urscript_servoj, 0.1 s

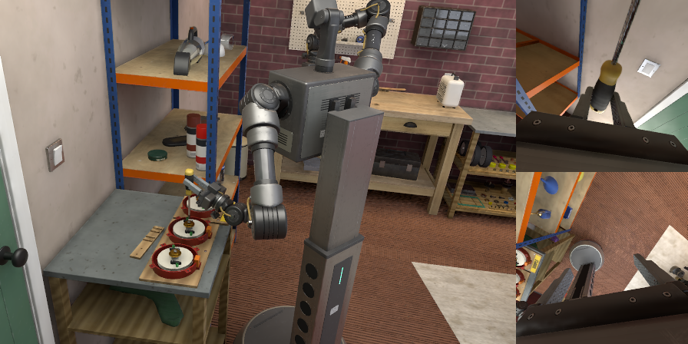R joints -29 137 39 127 -64 31 162, 411 -343 452, 0 0 -100, 0 -100 0, 110. L joints -47 23 -23 121 64 33 -161, 248 401 245, 86 37 36, -39 92 -1, 33. Torso joints 921. Base. Camera -910 1109 949, 67 -60 -44, -63 -77 7
servoj([-0.5059, 2.3935, 0.6880, 2.2109, -1.1101, 0.5423, 2.8247]) # right
rq_move(0) # right
servoj([-0.8159, 0.4020, -0.4067, 2.1129, 1.1218, 0.5746, -2.8155]) # left
rq_move(179) # left
set_torso([0.921])
set_base([0.000, 0.000, 0.0000])

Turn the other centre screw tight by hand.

servoj([-0.8083, 0.3934, -0.4037, 2.0876, 1.1235, 0.5831, -2.7991]) # left
rq_move(202) # left
set_base([0.000, 0.000, -0.0004])
